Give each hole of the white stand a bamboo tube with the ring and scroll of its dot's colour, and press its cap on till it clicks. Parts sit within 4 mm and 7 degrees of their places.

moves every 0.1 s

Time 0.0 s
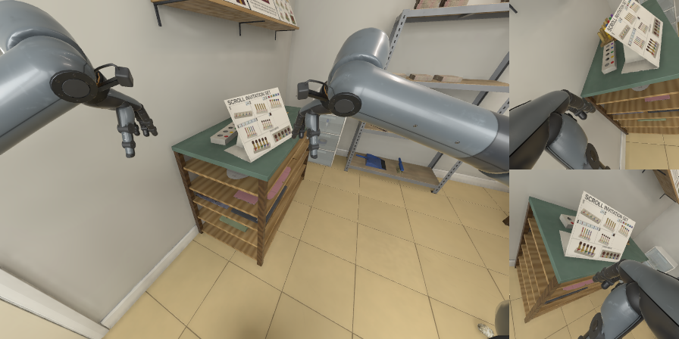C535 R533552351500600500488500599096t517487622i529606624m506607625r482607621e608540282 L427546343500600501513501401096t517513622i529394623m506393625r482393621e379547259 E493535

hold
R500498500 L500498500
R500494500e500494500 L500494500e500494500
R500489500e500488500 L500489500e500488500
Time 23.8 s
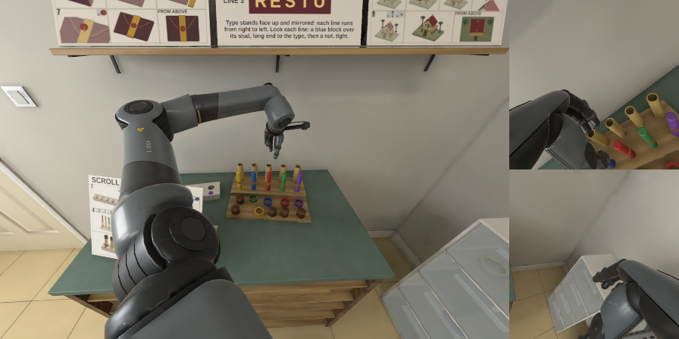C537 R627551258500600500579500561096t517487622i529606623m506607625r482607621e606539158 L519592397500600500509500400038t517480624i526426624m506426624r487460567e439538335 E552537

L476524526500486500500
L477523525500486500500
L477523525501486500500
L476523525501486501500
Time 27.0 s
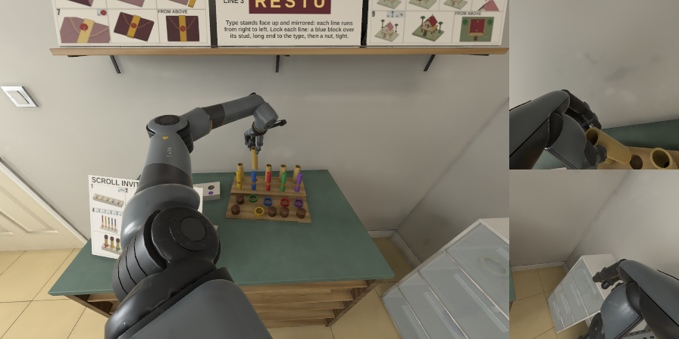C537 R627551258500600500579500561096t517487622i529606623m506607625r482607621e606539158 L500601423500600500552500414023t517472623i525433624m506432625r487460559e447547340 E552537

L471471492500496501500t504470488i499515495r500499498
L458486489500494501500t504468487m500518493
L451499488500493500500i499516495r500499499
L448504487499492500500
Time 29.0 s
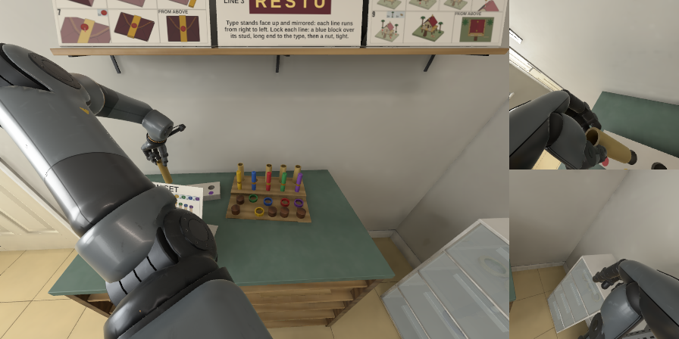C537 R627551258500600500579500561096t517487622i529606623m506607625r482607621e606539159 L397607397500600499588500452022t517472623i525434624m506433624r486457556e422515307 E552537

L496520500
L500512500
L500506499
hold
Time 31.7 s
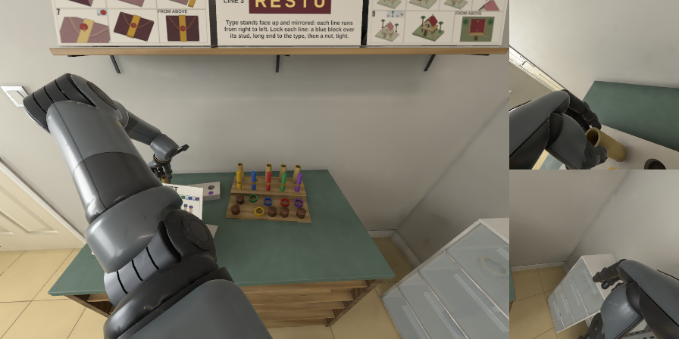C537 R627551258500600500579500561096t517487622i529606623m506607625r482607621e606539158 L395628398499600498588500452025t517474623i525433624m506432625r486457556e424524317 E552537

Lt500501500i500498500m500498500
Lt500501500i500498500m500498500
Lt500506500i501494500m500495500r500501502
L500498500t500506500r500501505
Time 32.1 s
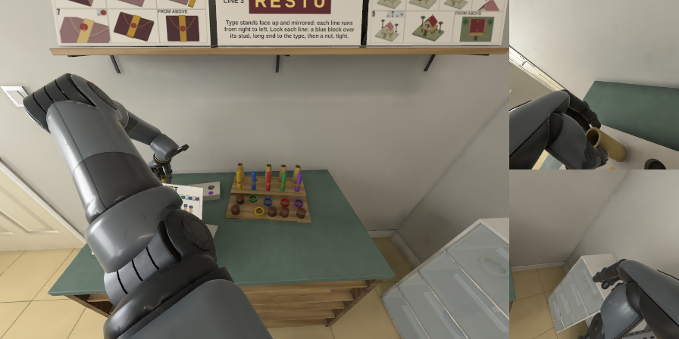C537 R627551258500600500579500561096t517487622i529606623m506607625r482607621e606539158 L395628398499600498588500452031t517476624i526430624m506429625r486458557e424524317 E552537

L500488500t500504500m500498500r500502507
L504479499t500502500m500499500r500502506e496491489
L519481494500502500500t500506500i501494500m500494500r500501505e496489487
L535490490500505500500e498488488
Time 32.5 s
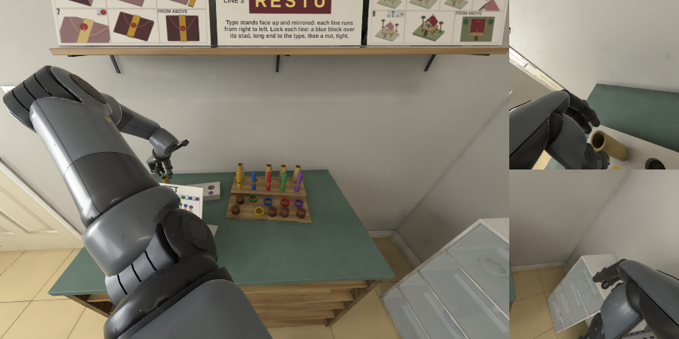C537 R627551258500600500579500561096t517487622i529606623m506607625r482607621e606539158 L399621397499600498587500451040t517481624i526425624m506425625r487460564e423521313 E552537

L545500488500507500500t500505500r500500502
L549506487500507500500
L550509487499507500500r500500501
L550510487500507499500
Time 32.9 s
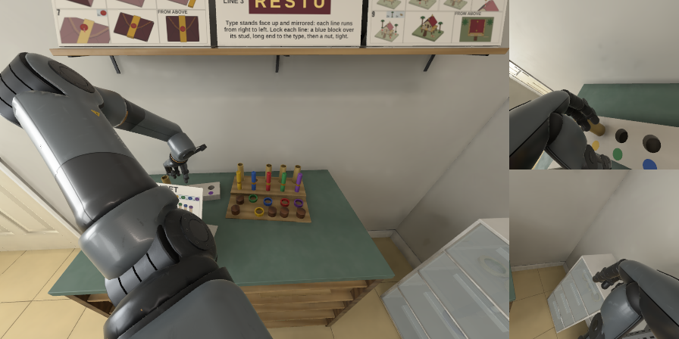C537 R627551258500600500579500561096t517487622i529606623m506607625r482607621e605539158 L419623391499600498581500442049t517486624i527420624m506420625r487460566e423517311 E552537

L551510486500507499500
L551509486500507500500
L551509486500507500500
L550509486500507499500
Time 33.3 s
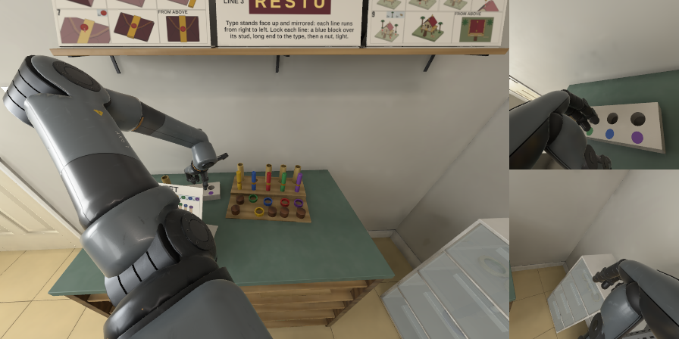C537 R627551258500600500579500561096t517487622i529606623m506607625r482607621e606539158 L442627385499600499575500433050t517486624i527420624m506420625r487460566e425519314 E552537

L550509486500507499500
L550509486500507500500
L550509487500507500500
L550509487500507499500
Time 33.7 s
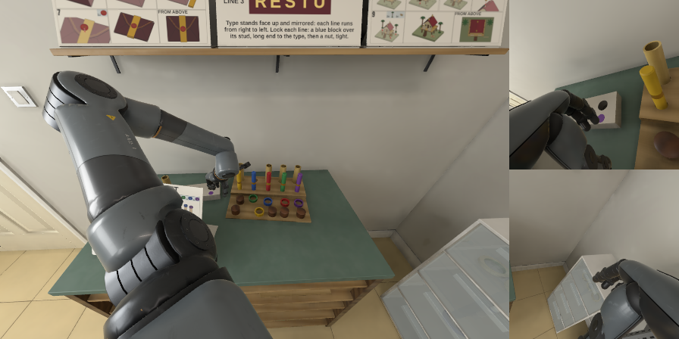C537 R627551258500600500579500561096t517487622i529606623m506607625r482607621e606539158 L464631379500600500567500426050t517486624i527420624m506420625r487460566e427525320 E552537

L550509486500507499500
L550509486500507500500
L551509486500507500500
L550510487500507500500
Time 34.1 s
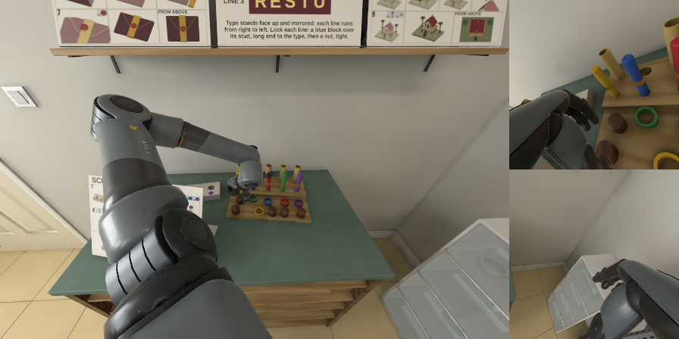C537 R627551258500600500579500561096t517487622i529606623m506607625r482607621e606539158 L487634373500600500559500419050t517486624i527420624m506420625r487460566e432536329 E552537

L547511488500506499500
L541512489500505499500e521525517
L525515492500504500500
L511516497
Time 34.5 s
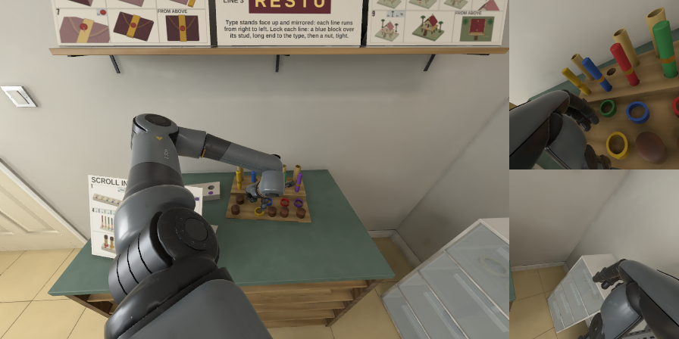C537 R627551258500600500579500561096t517487622i529606623m506607625r482607621e605539158 L504639368500600500552500415050t517486624i527420624m506420625r487460566e440547337 E552537

L502511499
hold
hold
hold
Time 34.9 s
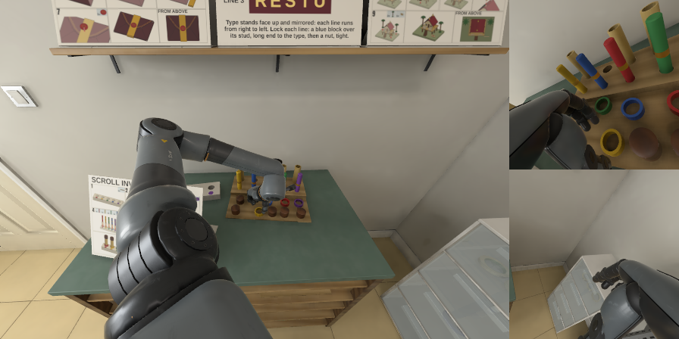C537 R627551258500600500579500561096t517487622i529606623m506607625r482607621e606539158 L504642368500600500552500415050t517486624i527420624m506420625r487460567e441549337 E552537

L501506503
L502514506
L502519506
L502520504
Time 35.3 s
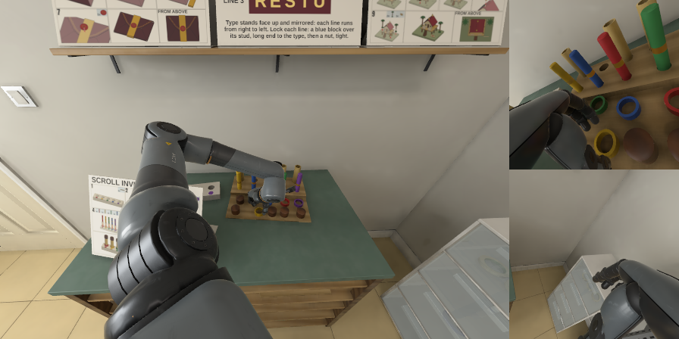C537 R627551258500600500579500561096t517487622i529606623m506607625r482607621e606539158 L505647370500600500552500415050t517486624i527420624m506420625r487460567e443552338 E552537

L501517502
L500512500t500497500i500503500m500503500
L500507499t500491500i499508500m500509500
L499504500t500496500i499505501m500506500
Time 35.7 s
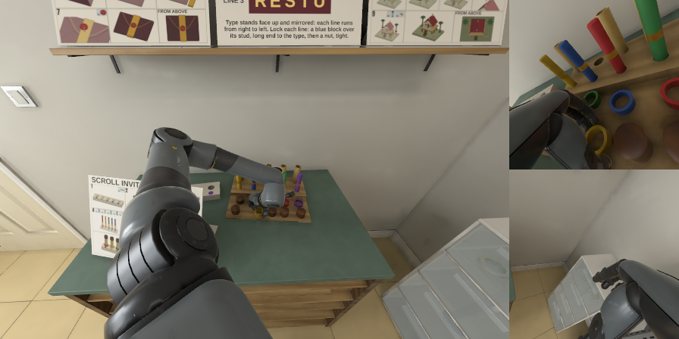C537 R627551258500600500579500561096t517487622i529606623m506607625r482607621e605539158 L505653370500600500552500415044t517483624i526423624m506423625r487460567e444556339 E552537

Lt501491499i500504500m500504499r500500499
Lt502479495i499508498m500508497r500500497
Lt503467490i499515496m500514495
Lt503467489i499516496m500516494r500500497
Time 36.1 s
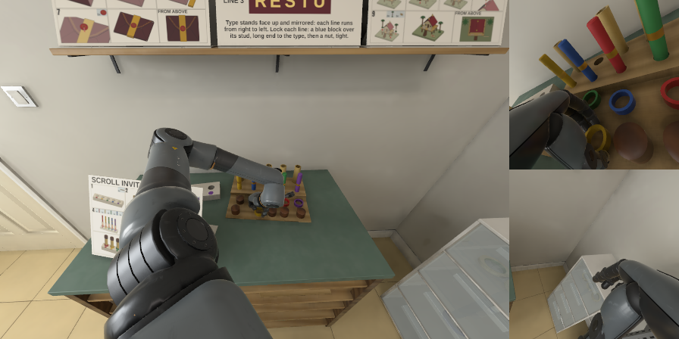C537 R627551258500600500579500561096t517487622i529606623m506607625r482607621e606539158 L505654370501600500552500415036t517478623i526426624m506426624r487460564e444556339 E552537

L500498500t503467489i499518496m500518494r500500497
L499488500r500500497
L495477502500499500500r500500497
L481472505499497500500r500500497
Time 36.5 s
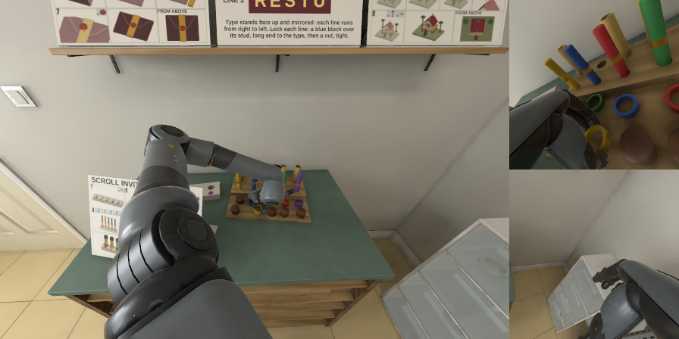C537 R627551258500600500579500561096t517487622i529606623m506607625r482607621e605539158 L504649371500600500553500415035t516478623i526427624m506426624r487460561e442553338 E552537

L465473509499496501500
L455477511499494502500
L452481512498493502500t504468489i499516496m500517494r500499498
L451484513498493501500
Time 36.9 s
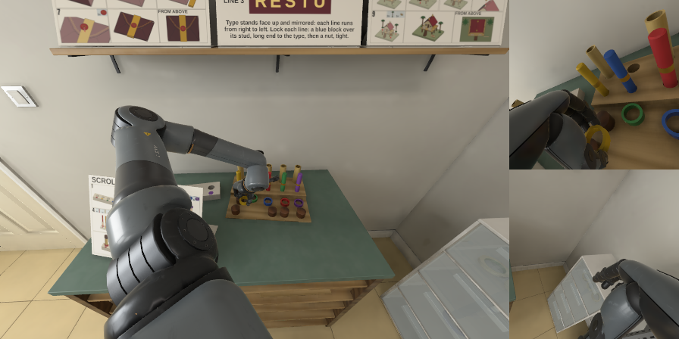C537 R627551258500600500579500561096t517487622i529606623m506607625r482607621e606539159 L486639375498600498560499420035t516478623i526427624m506426624r487460558e433539331 E552537

L450484514498493501500t505469490m500516495r500499499
L450484513498493502500
L450483513498493502500r500498499
L450483513498493502500
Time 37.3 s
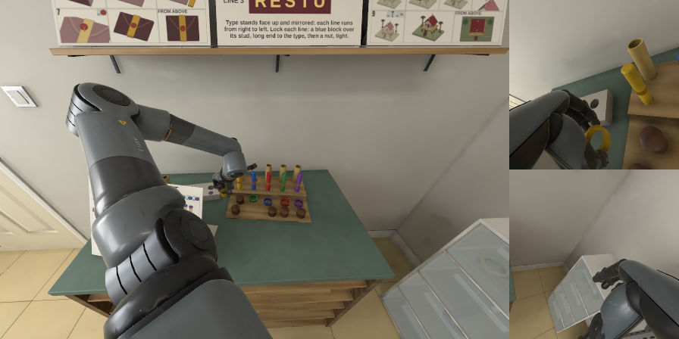C537 R627551258500600500579500561096t517487622i529606623m506607625r482607621e606539158 L464632381497600495568498426035t517478623i526427624m506426624r487458557e427527322 E552537

L450484513498493502500t503476494i499512498m500513497
L450484513498493502500t503479495i499510498m500511497
L451483513498494502500e494489486
L450483513499493502500e494492488
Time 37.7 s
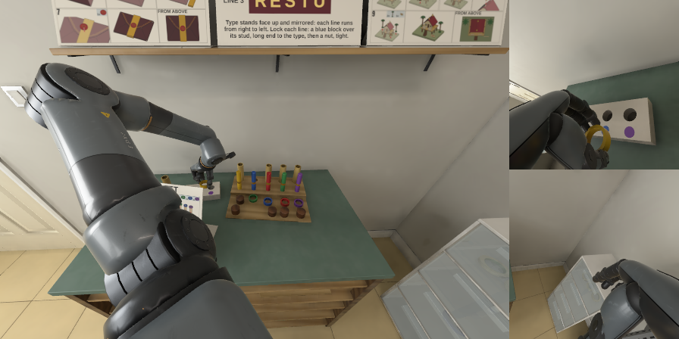C537 R627551258500600500579500561096t517487622i529606623m506607625r482607621e605539158 L442625387494599491575498434036t517479623i526426624m506426625r486457556e425520315 E552537

L450484514499493501500
L450484513498493502500t502476494i499512498m500512497
L451484513499493502500t503475493i499513497m500513496
L451484513499494502500t503474493
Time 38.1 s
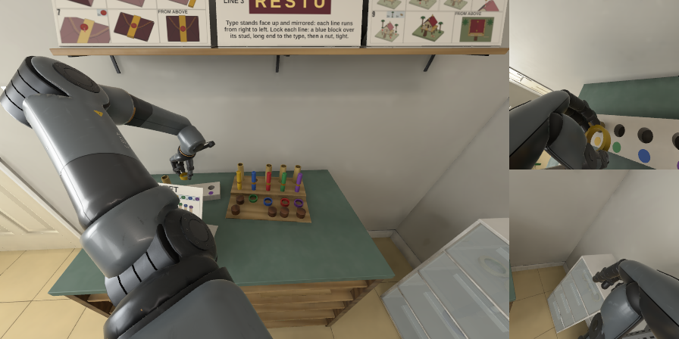C537 R627551258500600500579500561096t517487622i529606623m506607625r482607621e606539158 L420618393493599489582499442036t517479623i526427625m506426625r486457556e424518313 E552537

L451484513499494502500
L452485513499493502500t503473492i499513497m500514495
L457490511499494501500
L473501507499496501500
